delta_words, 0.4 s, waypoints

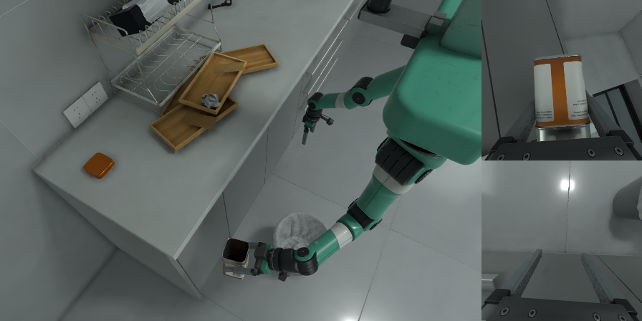R 298 1237 959, 0 100 0, -55 0 -83, 80. L -61 1006 296, -90 40 17, -27 -21 -94, 74. Base. Camera 1672, -2 83 55, 100 3 0

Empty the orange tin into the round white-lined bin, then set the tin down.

R left 1 up 1 L right 45 down 106 away 6 tipnear 9 ccw 4 tipleft 1 close 10 B500500500
